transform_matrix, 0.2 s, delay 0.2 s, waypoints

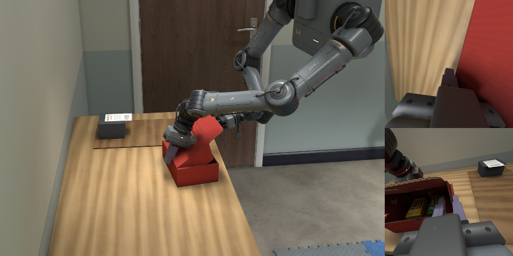R 457 -107 121, 97 -1 -23, -2 -100 0, 21. L 632 26 71, 42 -1 -91, -91 2 -42, 0. Base. Camera 1010 1579 948, -26 -87 -42, -96 29 1
right matrix: 0.234 -0.015 0.972 0.457 -0.005 -1.000 -0.014 -0.107 0.972 -0.002 -0.235 0.121; gripper: 0.021
left matrix: -0.018 -0.909 0.416 0.632 -1.000 0.017 -0.006 0.026 -0.002 -0.416 -0.910 0.071; gripper: 0.000
base: 0.000 0.000 0.000

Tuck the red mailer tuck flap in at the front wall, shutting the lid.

right matrix: 0.401 -0.018 0.916 0.400 -0.010 -1.000 -0.016 -0.061 0.916 -0.003 -0.401 0.170; gripper: 0.000
left matrix: -0.016 -0.906 0.423 0.630 -1.000 0.016 -0.003 0.026 -0.004 -0.423 -0.906 0.069
